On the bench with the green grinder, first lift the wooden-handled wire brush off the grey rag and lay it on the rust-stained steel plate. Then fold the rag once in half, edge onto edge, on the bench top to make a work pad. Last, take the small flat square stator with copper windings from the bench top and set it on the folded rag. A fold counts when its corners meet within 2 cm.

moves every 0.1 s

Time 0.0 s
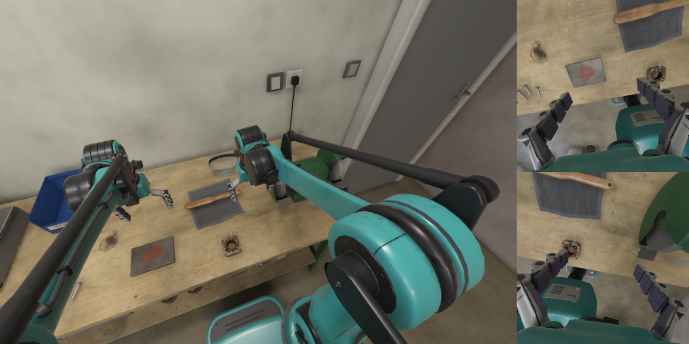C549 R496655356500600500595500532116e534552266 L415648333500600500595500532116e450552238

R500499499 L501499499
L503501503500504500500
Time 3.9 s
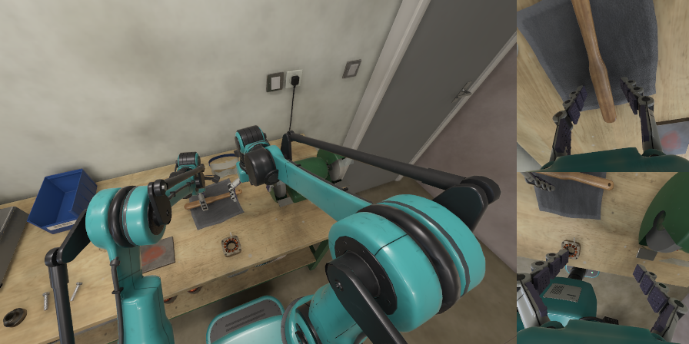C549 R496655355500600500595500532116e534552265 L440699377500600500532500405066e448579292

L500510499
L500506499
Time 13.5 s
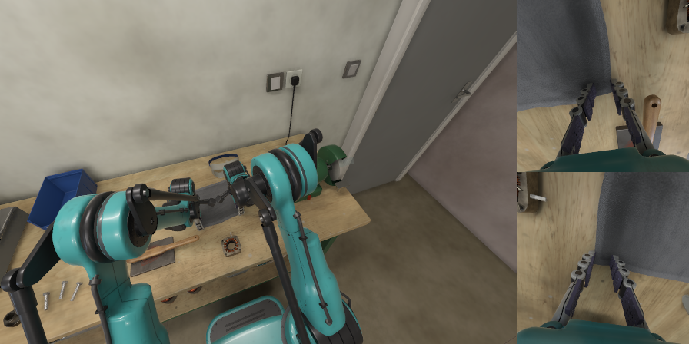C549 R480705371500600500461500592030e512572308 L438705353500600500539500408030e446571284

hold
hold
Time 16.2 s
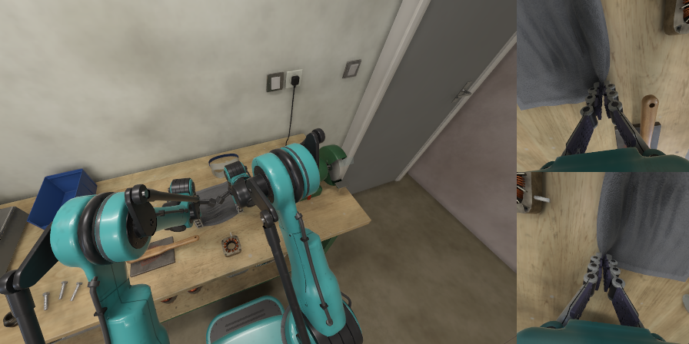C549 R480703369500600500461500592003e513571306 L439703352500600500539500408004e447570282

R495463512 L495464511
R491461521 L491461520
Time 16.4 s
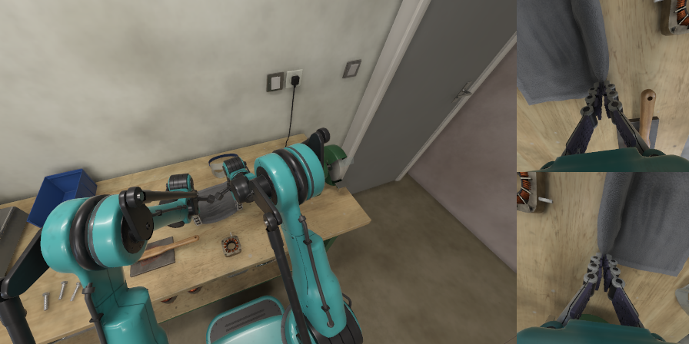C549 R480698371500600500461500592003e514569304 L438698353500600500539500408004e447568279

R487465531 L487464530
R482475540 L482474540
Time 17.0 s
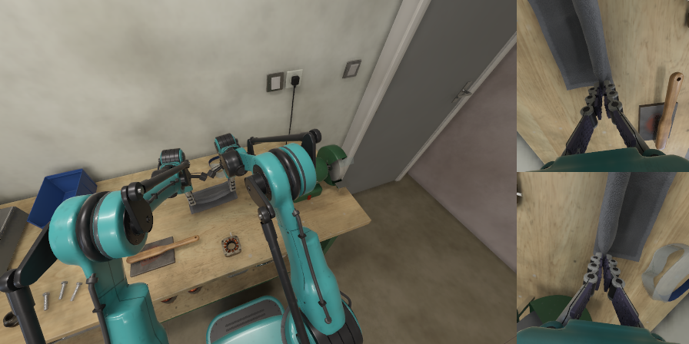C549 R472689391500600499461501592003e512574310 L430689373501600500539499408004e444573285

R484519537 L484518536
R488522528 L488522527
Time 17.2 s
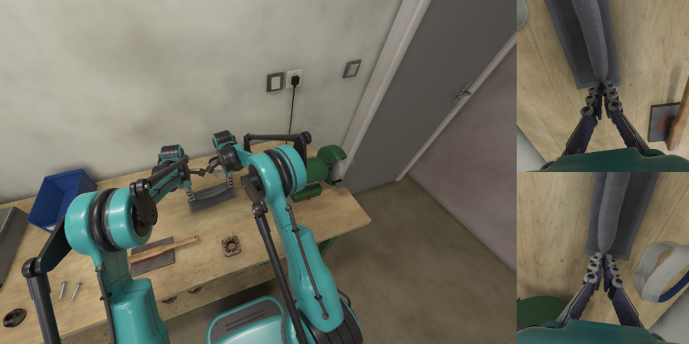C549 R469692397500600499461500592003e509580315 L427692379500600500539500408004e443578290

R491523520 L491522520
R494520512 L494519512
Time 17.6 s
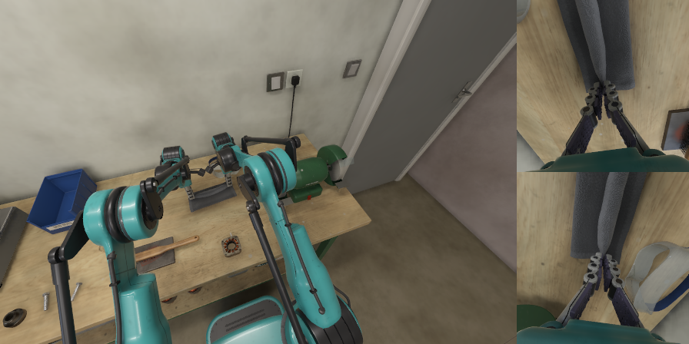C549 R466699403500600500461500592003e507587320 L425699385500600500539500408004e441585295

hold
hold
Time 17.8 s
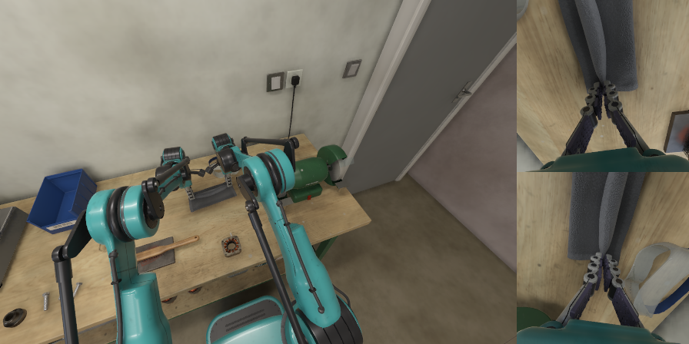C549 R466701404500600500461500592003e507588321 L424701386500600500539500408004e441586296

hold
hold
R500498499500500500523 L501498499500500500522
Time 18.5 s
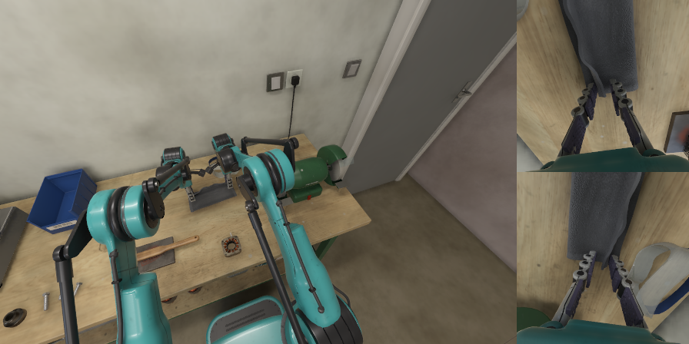C549 R466701404500600500461500592026e507588321 L424701386500600500539500408026e441586297

hold
R499495502 L498494502
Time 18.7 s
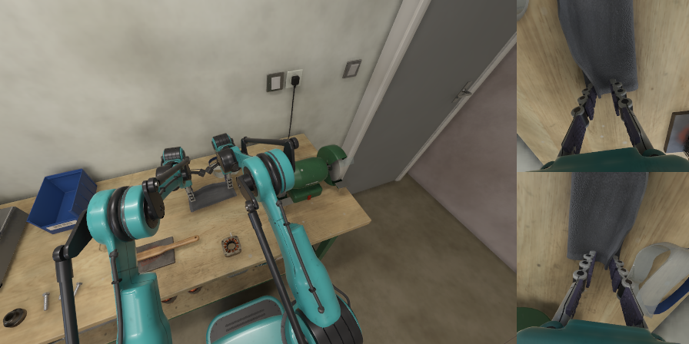C549 R466701404500600500461500592026e507588321 L424701386500600500539500408026e441586297

R497487508 L496486508
R496474508 L494472510500500500540
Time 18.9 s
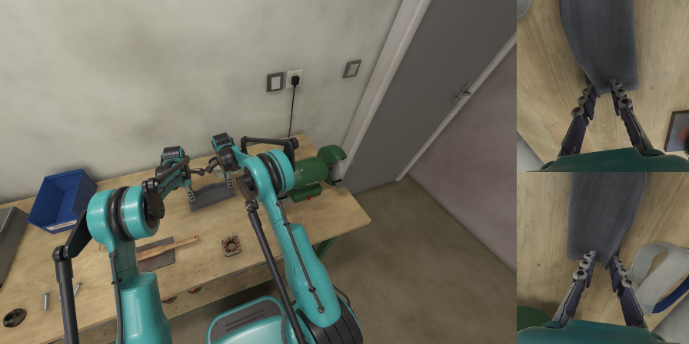C549 R466700405500600500461500592026e506588321 L424699387500600500539500408026e441586297

R497459502 L493455506500500500540
R501456484500507500500 L488444494500500500540
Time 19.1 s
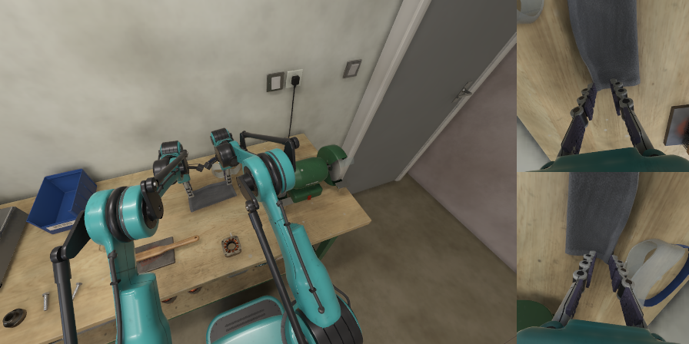C549 R465696406500600500461500592026e507587320 L423696388500600500539500408028e441585295

R505464463501518500500 L480443479500500500540
R507478446501530500500 L470449466500500500540
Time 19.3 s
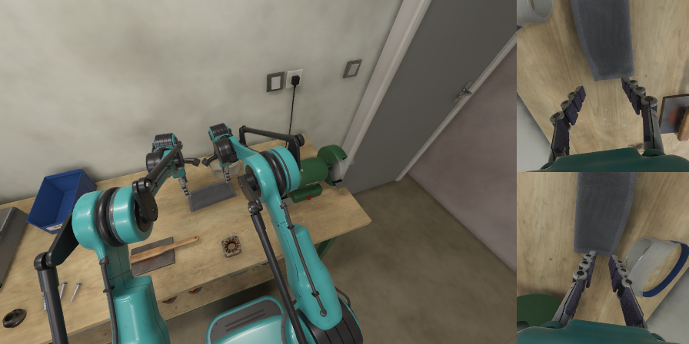C549 R465688402500600500467500594026e508581315 L420684386500600500539500408075e440580291

R508490437500538500500 L463457458500500500534
R509496435500541500540 L461463457
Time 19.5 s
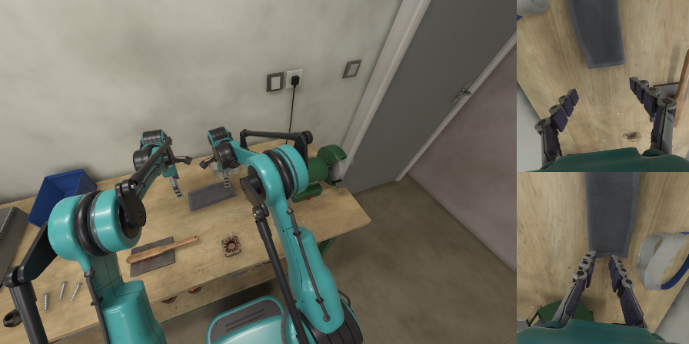C549 R466685393500600501487499599026e510575309 L414677381500600500539500408108e439574285

R509499434499543500540 L463469460
R510499434499543500540 L469474466
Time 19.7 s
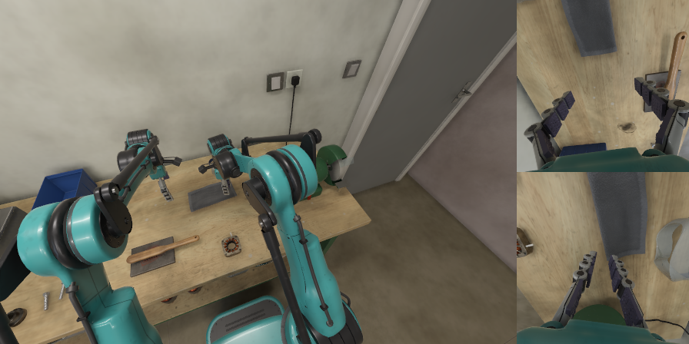C549 R468685382500600501510499599026e512569303 L408672374501600500539500408110e438570280

R510499433499543500540 L476480473
R510499433499543500540 L484486481
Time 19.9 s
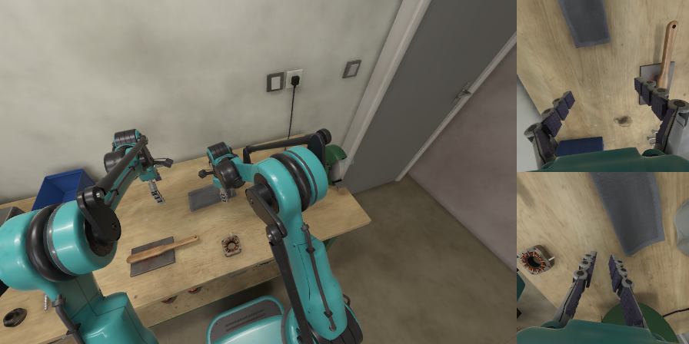C549 R469685371500600501534499594026e514565297 L403668369501600500539500408110e437568276

R510499434499543500540 L492492489
R510499434499544500540
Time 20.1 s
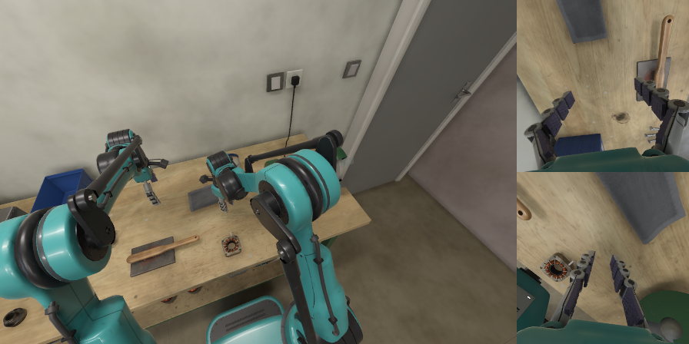C549 R470685361500600501556499583042e516562291 L401667367501600500539500408110e436567274

R509499434499544500540
R510500435499542500540
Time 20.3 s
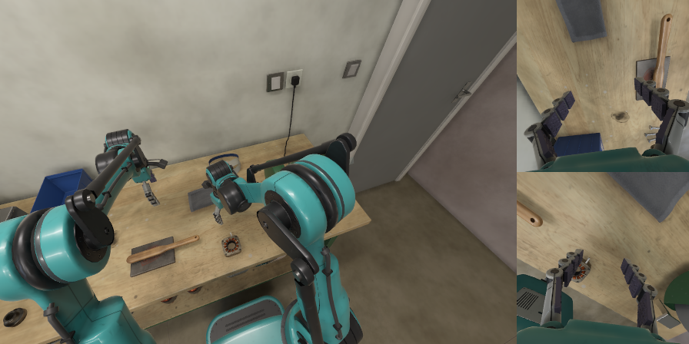C549 R471685353500600501570499571075e518559285 L401666367501600500539500408110e436566274

R509503436499540500500
R509511443499532500500
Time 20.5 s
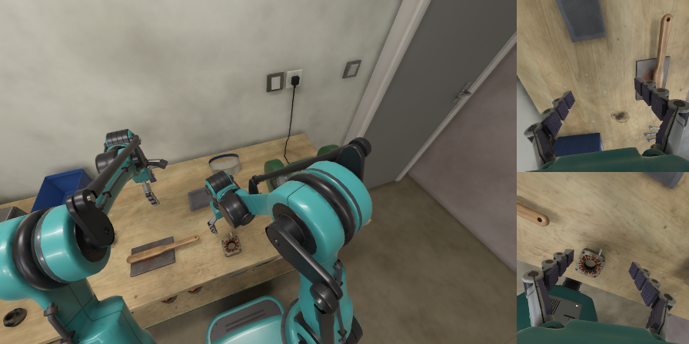C549 R473686340500600501588499548107e520557280 L401666367500600500539499408110e436566274

R507522456
R505527472
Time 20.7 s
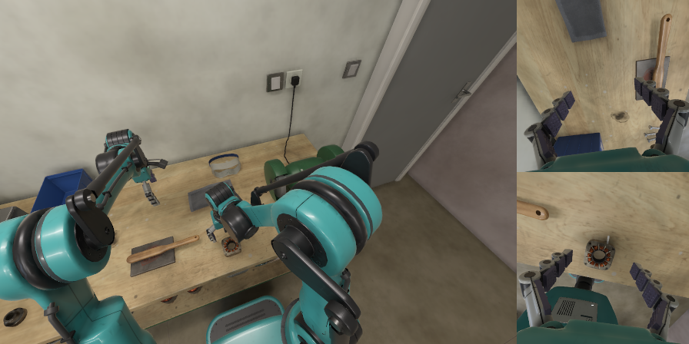C549 R474689331500600501594499534106e520556278 L401666367500600500539499408110e436567275

R502527486
R501520494
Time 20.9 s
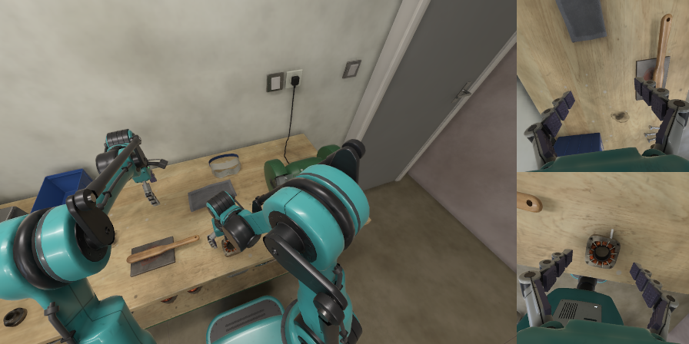C549 R475694328500600501595500532106e517557280 L401666367500600500539499408110e436567274

hold
hold
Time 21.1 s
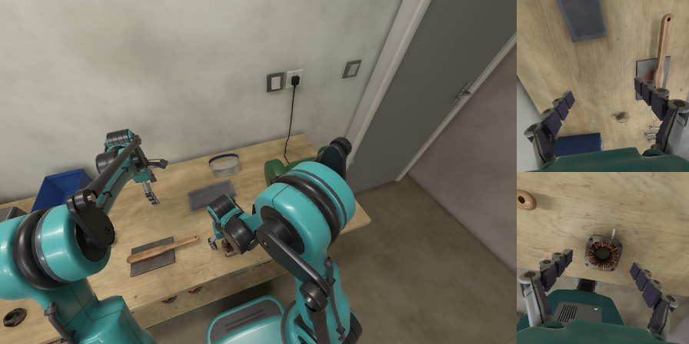C549 R475697328500600500595500532106e515558282 L401667367500600500539499408110e436567274

hold
L501498499
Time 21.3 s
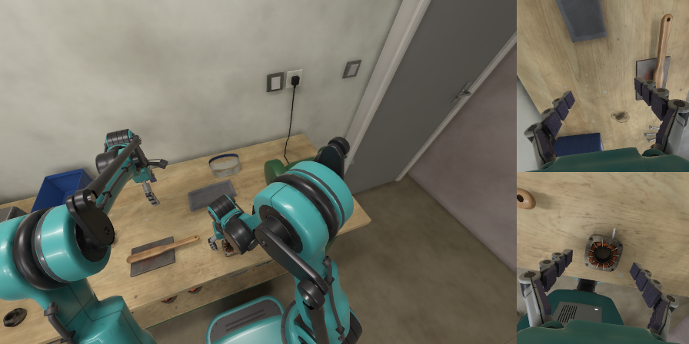C549 R475697328500600500595500533106e515559282 L401666367500600500539499408110e436566274

R500499500
hold
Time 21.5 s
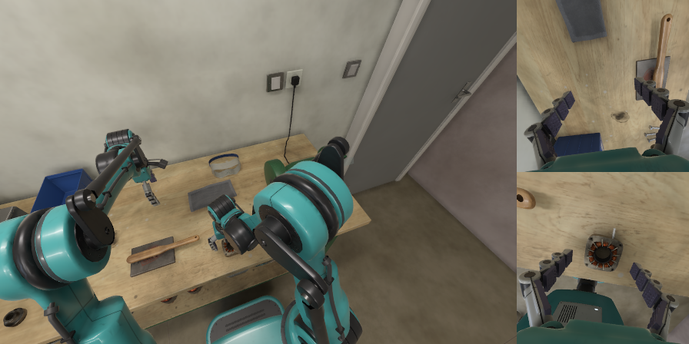C549 R475697328500600500595500533106e515559283 L401666367500600500539500408110e436566274

R500502500500501500500
R501506500
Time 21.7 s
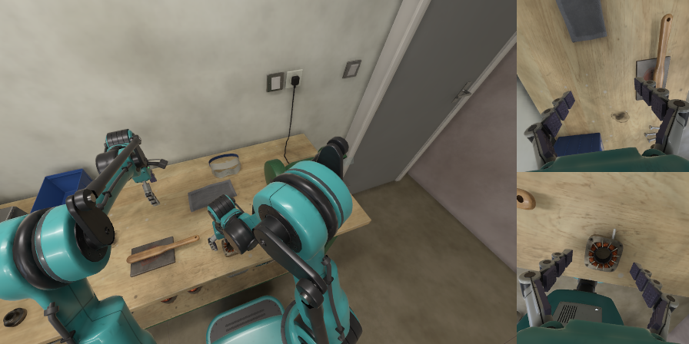C549 R474697328500600500595500532106e515559283 L401666367500600500539499408110e436566274

R501511500500502501500
R501513500
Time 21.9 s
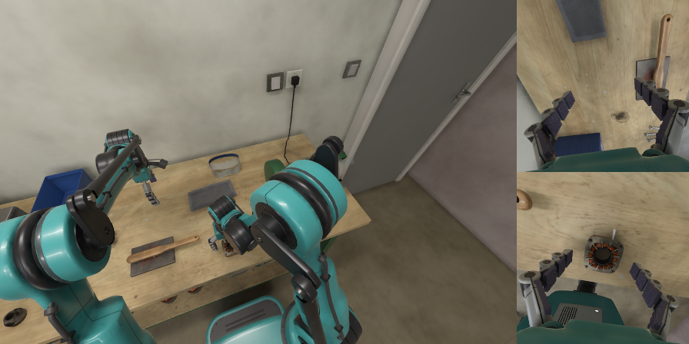C549 R475699328500600500595500532106e513560284 L401666367500600500539500408110e436566274

R500514500
R500512500
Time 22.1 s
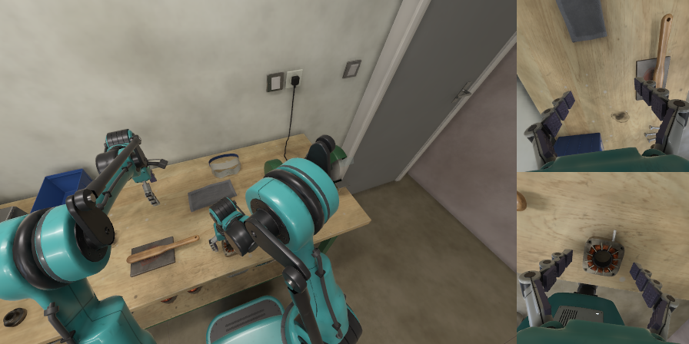C549 R475701328500600500595500531106e512561286 L401666367500600500539500408110e436567274

R500510500
R501507500
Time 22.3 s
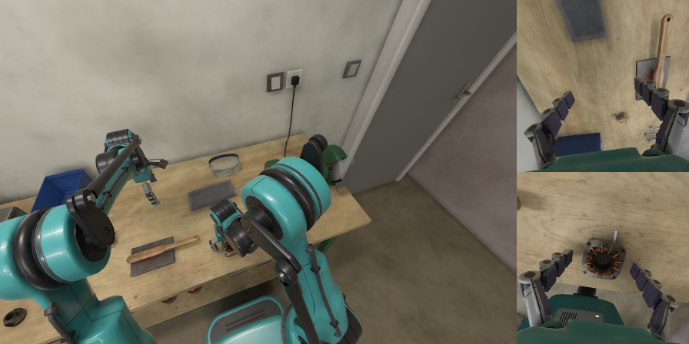C549 R474703328499600500595501531106e510562288 L401666367500600500539500408110e436566274

R501504499
hold
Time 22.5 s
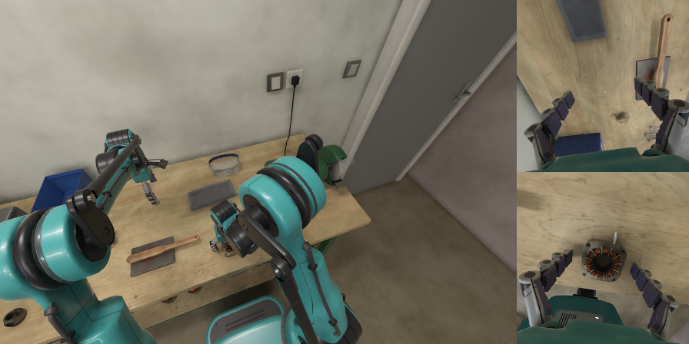C549 R474705328499600500595501531106e509563289 L401666367500600500539499408110e436566274

hold
R501499499500500500460
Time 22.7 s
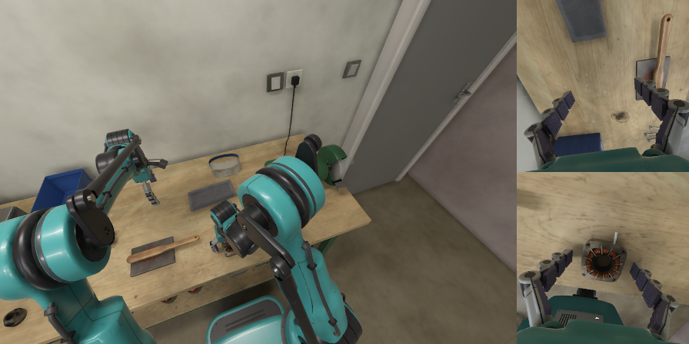C549 R474705328500600500595501531106e509563289 L401666367500600500539499408110e436566274

R501499500500500500460
R501499500500500500460
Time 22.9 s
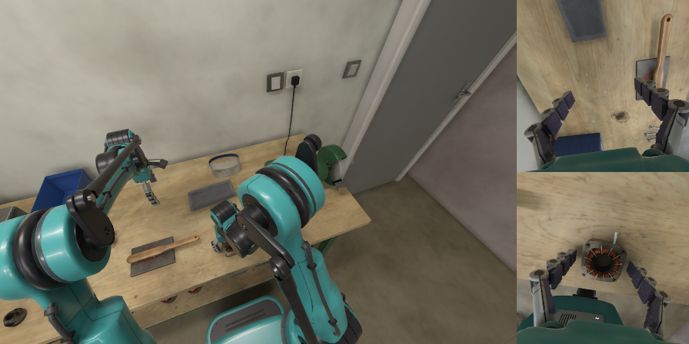C549 R475705328500600500595500531085e509563290 L401666367500600500539499408110e436566274

R500499500500500500460
R501499499501500500460
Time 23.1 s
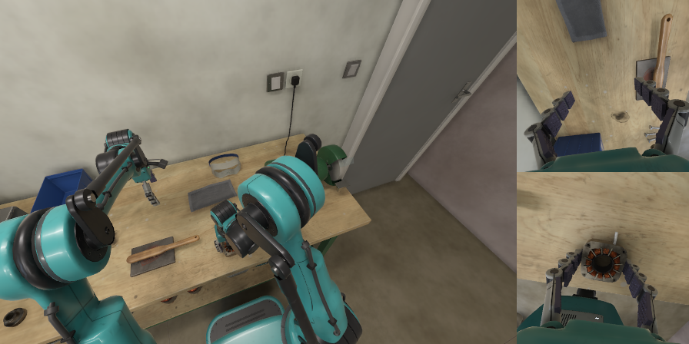C549 R475705328499600500595501531075e509563290 L401666367500600500539499408110e436566274

R500498499501500500490
R501498499501500500490
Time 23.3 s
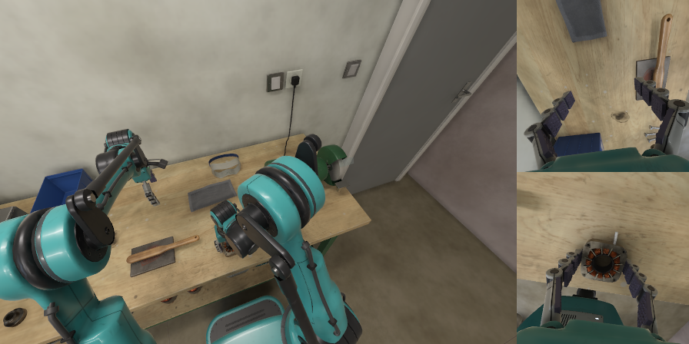C549 R474705328499600500595500531075e509563289 L401666367500600500539499408110e436566274

R501493499500500500490
R501487499
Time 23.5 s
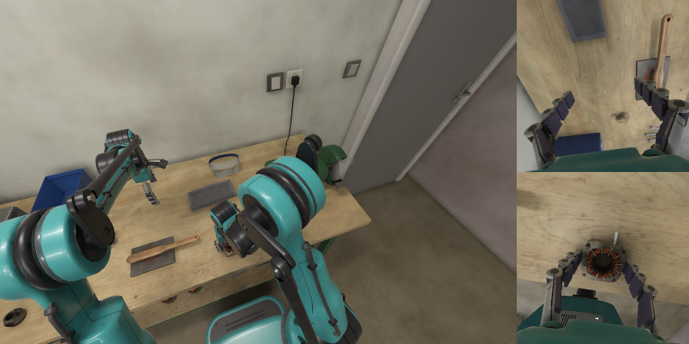C549 R475704328500600500595500531075e509563289 L401666367500600500539499408110e436566274

R501479499
R501474499
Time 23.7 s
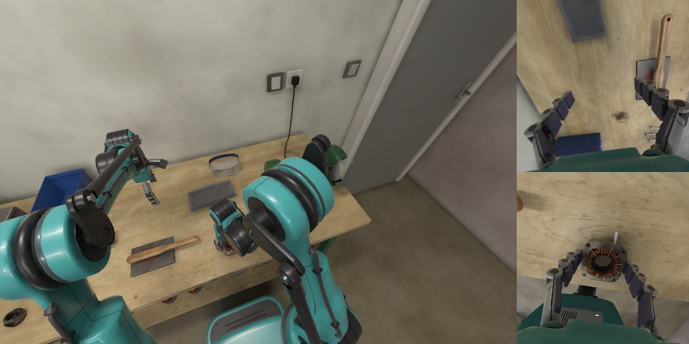C549 R475701328500600500595500531075e511561287 L401666367500600500539499408110e436566274

R501473499
R500476499
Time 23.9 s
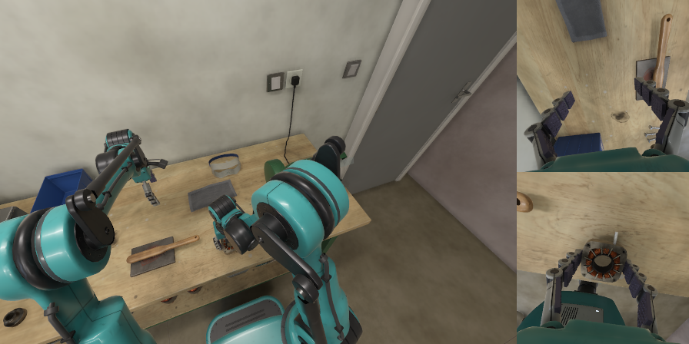C549 R475698328500600500595500531075e514559284 L401666367500600500539499408110e436566274

R500483499
hold
